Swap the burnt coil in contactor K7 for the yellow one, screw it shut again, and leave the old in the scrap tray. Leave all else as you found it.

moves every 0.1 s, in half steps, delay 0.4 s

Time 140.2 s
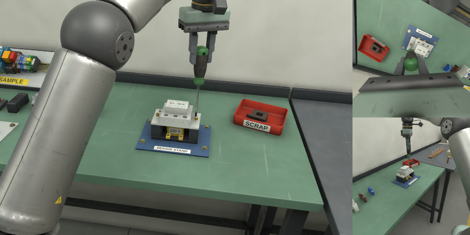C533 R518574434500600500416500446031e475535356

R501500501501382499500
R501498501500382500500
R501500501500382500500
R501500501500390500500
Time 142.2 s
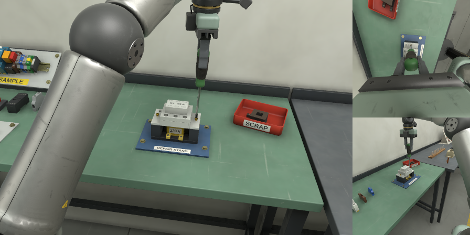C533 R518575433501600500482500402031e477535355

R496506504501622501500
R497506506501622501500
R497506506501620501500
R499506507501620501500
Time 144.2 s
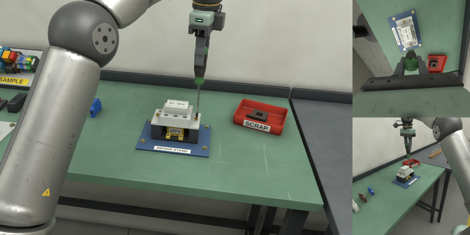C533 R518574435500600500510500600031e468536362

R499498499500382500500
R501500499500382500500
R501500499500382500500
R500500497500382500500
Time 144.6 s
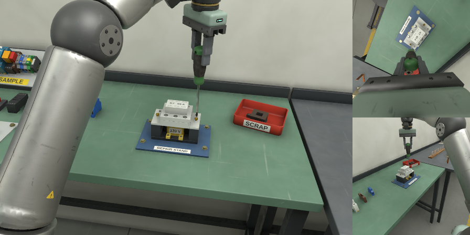C533 R518574434500600500429500570031e470535359

R500500497500382500500
R501500499499382499500
R501500499500382500500
R501500499500382500500
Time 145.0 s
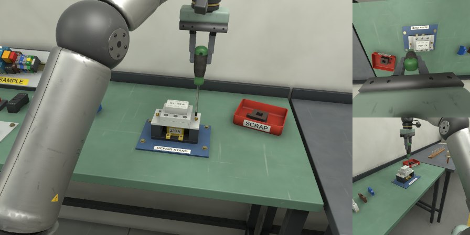C533 R518574434500600500401500488031e473535357

R503498500500382500500
R501500501500382500500
R503500500500380500500
R503498500500382500500
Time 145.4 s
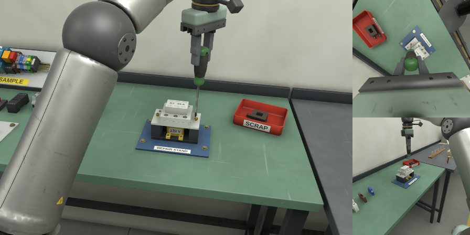C533 R518574433500600500447500415031e476535356

R501500501500382500500
R501502501500390500500e521506492
R500508500501432501500
R501514501501476501500
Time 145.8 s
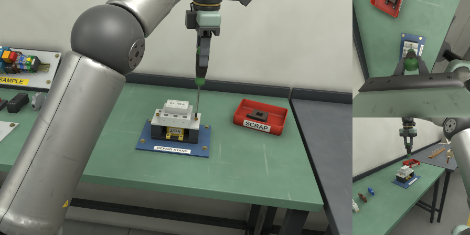C533 R518574434500600500534500406031e479536355

R499510501
hold
hold
hold
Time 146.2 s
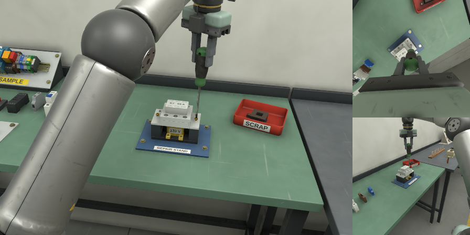C533 R519575434500600500577500436031e482536353

R500506500500528500500
R500506500500560500500
R499506499500590500500
R499506499500610500500
R497506500499618501500
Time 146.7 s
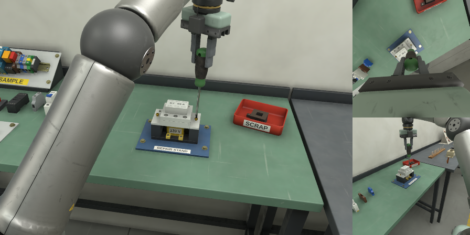C533 R519575434500600500575500434031e481536353

R499506501499620501500
R496506502500620500500
R496506502501620501500
R497506503501620501500
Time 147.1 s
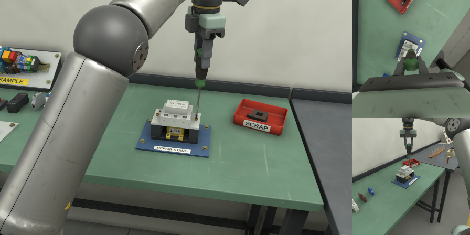C533 R518575433501600500515500401031e478535354

R497506506501622501500
R497506506501622501500
R499506504501620501500
R499506504501620501500
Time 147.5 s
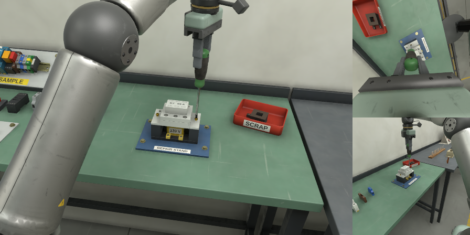C533 R518575433501600500432500426031e475534356

R497506506503620500500
R500506506503622500500
R502506507503620500500
R502506507503620500500
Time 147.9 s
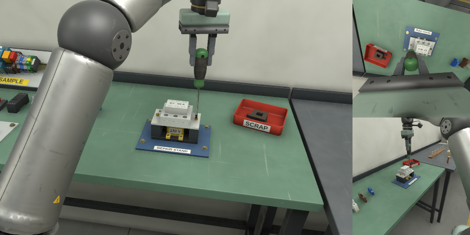C533 R518575433500600499400500507031e472535358

R503506506501622499500
R503506506501622499500
R503506503501620499500
R503506503501620499500
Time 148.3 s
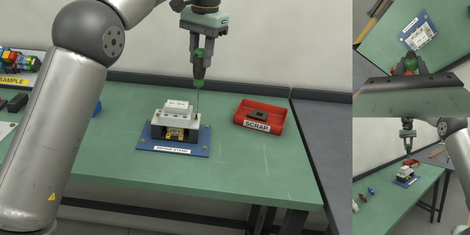C533 R518575434500600499443501582031e470535360

R503506503501608499500
R503498503501544499500
R500492503501470499500
R499490501501420499500
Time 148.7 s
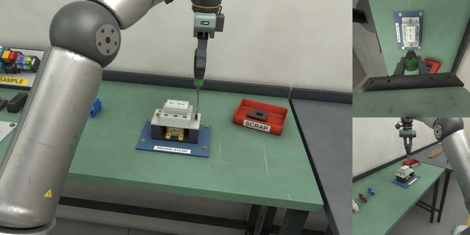C533 R518575434499600499529501596031e468536362

R497494500501394499500
R497498500500384500500
R500500500500382500500
R499498499500382500500
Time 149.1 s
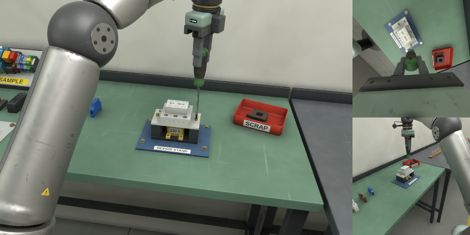C533 R518574435500600500540500592031e468536362

R497498497500382500500
R500500497500382500500
R500500497500382500500
R500500497500382500500
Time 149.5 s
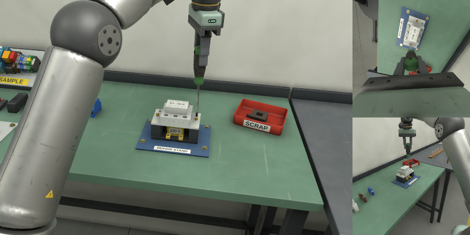C533 R518574435500600500456500590031e470535360

R500500497500382500500
R501500499500382500500
R501500499500382500500
R501500499500382500500
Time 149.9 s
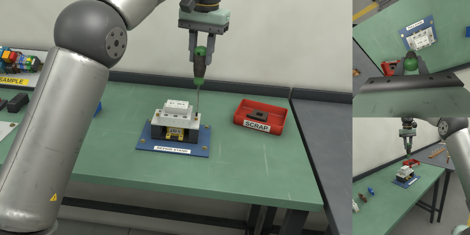C533 R518574434500600500402500522031e472535358

R503500500500382500500
R503500500500382500500
R501500501500382500500
R501498501501382499500
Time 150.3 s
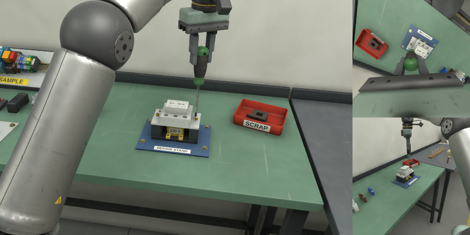C533 R518574434500600500422500437031e475535356

R503498500501382499500
R501500499500382500500
R501502501500390500500
R500508503500430500500
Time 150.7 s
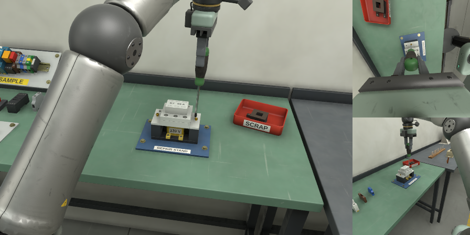C533 R518574434500600500500500400031e478536355

R500514500
hold
R500506500500500500500
hold
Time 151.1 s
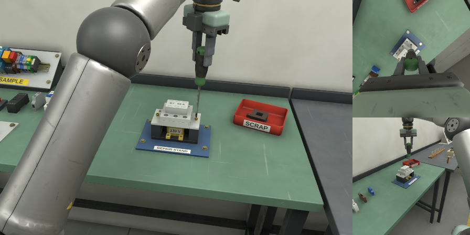C533 R519574434500600500574500433031e481536354

hold
R500506500499528501500
R500506500499560501500
R500506500500590500500
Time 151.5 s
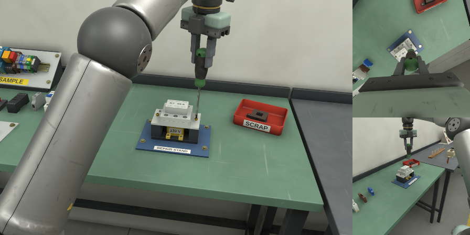C533 R518575434500600500577500436031e481536354

R499506499500610500500
R497506500500618500500
R497506500499620501500
R496506502500620503500
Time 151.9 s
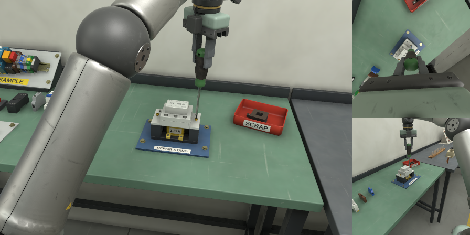C533 R519575433500600500546500411031e479535354

R496506502501620501500
R496506504501620501500
R497506506501620501500
R497506506501620501500
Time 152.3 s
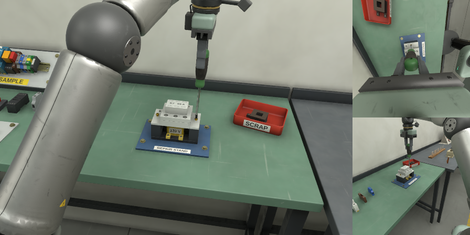C533 R518575433500600500461500408031e476535355

R497506506501620501500
R499506504503620500500
R500506506503622500500
R500506506503622500500
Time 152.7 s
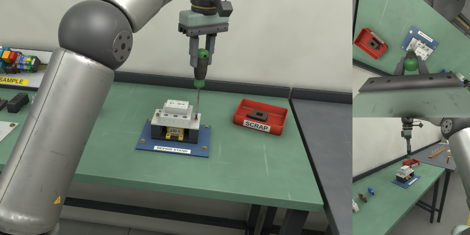C533 R518575433501600499404500474031e473535357

R502506507503620500500
R500506506503620500500
R503506506503620500500
R503506506501620499500
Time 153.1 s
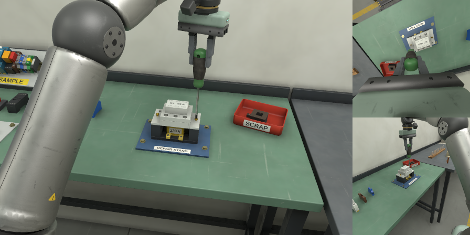C533 R518575434500600499419501559031e470535359

R504506504501620499500
R503506503501620499500
R503506503501610499500
R503498503501544499500
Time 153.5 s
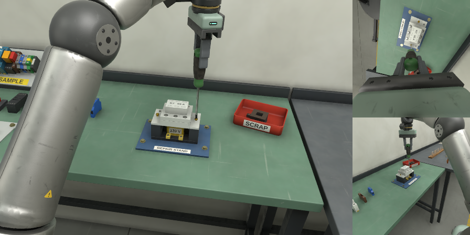C533 R518575434499600499496501600031e468536362

R500492503501470499500
R499490501501420499500
R499494501501394499500
R497498500500384500500
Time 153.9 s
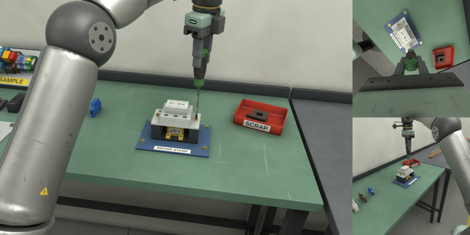C533 R518575434499600499557501582031e467537363

R499500499500382500500
R499500499500382500500
R499500499500382500500
R499498499500382500500
